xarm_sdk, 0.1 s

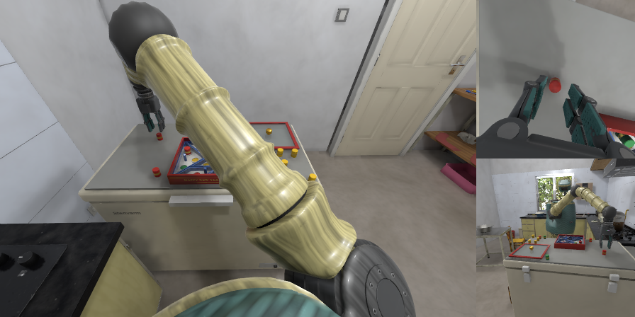R 962 -290 937, 0 0 -100, -69 -72 0, 42. Base. Head -43 40. Camera 113 -58 1387, 57 -52 -64, -68 -74 0
arm.set_servo_cartesian([961.9, -290.1, 937.2, 179.9, 0.0, -43.6])
arm.set_gripper_position(317)
base.move(0.0, 0.0, 0.0)
head.move(-42.5, 39.9)

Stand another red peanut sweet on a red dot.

arm.set_servo_cartesian([962.1, -290.3, 930.8, 179.9, 0.0, -43.6])
